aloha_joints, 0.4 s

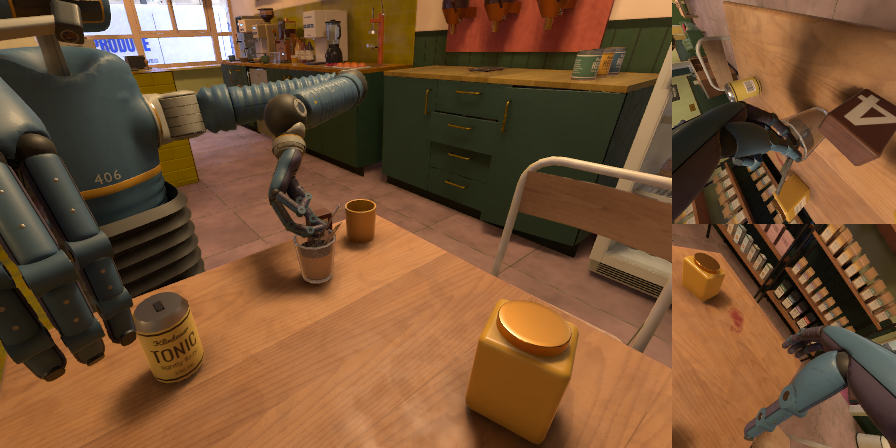R joints 98 41 -58 101 -118 99 -130, 810 -206 1088, 0 0 -100, 100 0 0, 116, tips 15 -27 139, 23 111 142, 6 111 142, -11 112 137. L joints 109 61 -93 133 68 -52 -40, 669 182 915, 76 12 -64, 12 94 32, 3, tips 18 -36 144, 23 -59 143, 5 -49 141, -9 -35 60. Torso joints 220. Camera 1069 -223 1225, -58 66 -48, 76 65 -4
[1.898, 1.073, -1.629, 2.323, 1.189, -0.913, -0.696, 0.03, 0.018, -0.036, 0.144, 0.023, -0.059, 0.143, 0.005, -0.049, 0.141, -0.009, -0.035, 0.060, 1.717, 0.711, -1.008, 1.762, -2.054, 1.729, -2.276, 1.00, 0.015, -0.027, 0.139, 0.023, 0.111, 0.142, 0.006, 0.111, 0.142, -0.011, 0.112, 0.137, 0.220]

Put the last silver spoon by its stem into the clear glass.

[1.898, 1.072, -1.629, 2.323, 1.190, -0.913, -0.696, 0.04, 0.014, -0.030, 0.144, 0.022, -0.061, 0.142, 0.005, -0.042, 0.137, -0.009, -0.034, 0.061, 1.717, 0.711, -1.008, 1.762, -2.054, 1.729, -2.276, 1.00, 0.015, -0.027, 0.139, 0.023, 0.111, 0.142, 0.006, 0.111, 0.142, -0.011, 0.111, 0.137, 0.220]
